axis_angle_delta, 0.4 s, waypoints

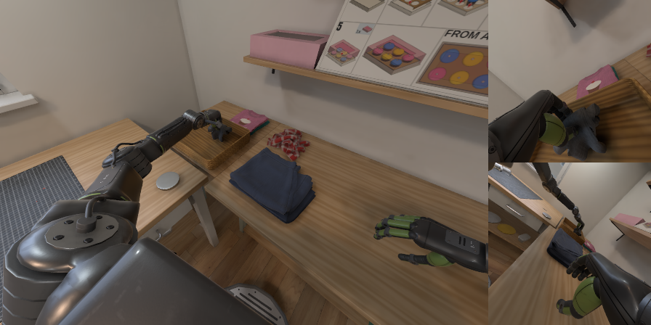R 389 -222 994, 9 29 -95, 27 91 31, 52, tips 15 13 124, 21 80 125, 4 81 126, -12 81 122, -28 82 109. L 676 510 949, 40 7 -91, -90 -15 -41, 9, tips 15 -32 125, 21 -57 127, 2 -54 126, -13 -49 122, -28 -49 109. Base. Head 29 46. Camera 94 39 1432, 61 33 -72, 48 -88 0

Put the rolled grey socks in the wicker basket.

right position: 0.0 0.0 0.0; rotation: 0.93 -0.37 0.00 0.1; gripper: 5.2; thumb: 0.1 0.0 0.0; index: 0.0 0.0 0.0; middle: 0.0 0.0 0.0; ring: 0.0 0.0 0.0; little: 0.0 -0.1 0.1
left position: -3.5 -0.6 -1.2; rotation: -0.92 0.35 -0.19 0.7; gripper: 0.0; thumb: 0.4 -3.8 -1.8; index: -0.1 2.4 -1.0; middle: 0.2 1.2 -0.6; ring: 0.1 0.3 -0.1; little: 0.0 0.0 0.0
base: 0.0 0.0 0.0
